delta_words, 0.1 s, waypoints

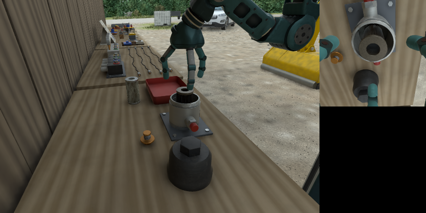R 76 191 552, 0 100 0, 91 0 -42, 111, tips 0 -64 152, 55 32 152, -55 32 153. Base. Camera 364, -1 47 88, 100 3 0

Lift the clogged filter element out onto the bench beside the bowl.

R left 1 down 4 tipaway 0 close 1t500502500i498499500m500500500 B500500500
